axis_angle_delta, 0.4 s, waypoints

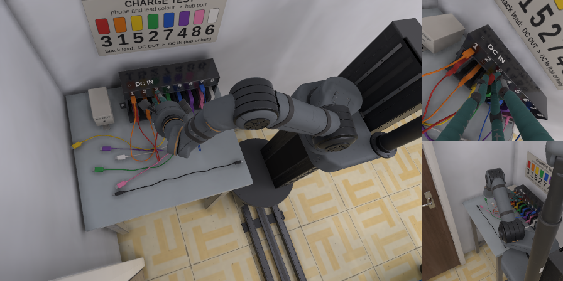R 567 -220 135, 1 -81 -58, 1 -58 81, 19. Base. Camera 678 266 960, -27 -32 -91, -94 30 17

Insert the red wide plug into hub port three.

position: 0.0 -1.0 0.0; rotation: -0.92 0.05 -0.40 0.1; gripper: 0.0
base: 0.0 0.0 0.0
